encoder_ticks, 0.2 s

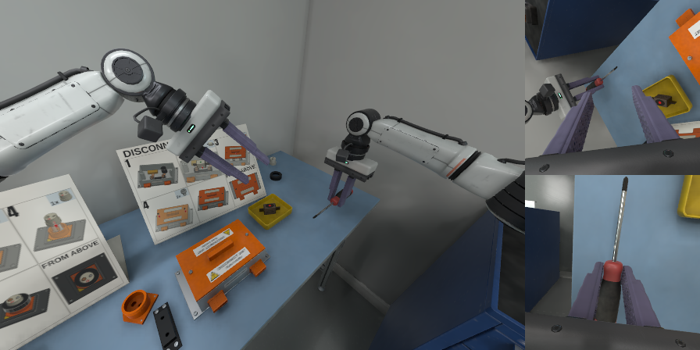R joints 85 45 -77 73 85 -98 -92, 554 -318 939, -1 3 -100, 87 49 1, 27. L joints 93 29 -70 87 114 -72 -120, 490 -39 1127, 0 -71 -71, 0 71 -71, 56. Torso joints 352. Base. Camera 157 -12 1339, 82 -12 -57, -14 -99 0
3012,2557,1172,2880,3018,938,1005,27,3110,2373,1248,3037,3349,1229,683,56,352,0,0,2048

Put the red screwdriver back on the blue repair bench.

2980,2563,1130,2886,3001,1008,926,0,3108,2375,1248,3039,3348,1230,683,56,353,0,0,2048
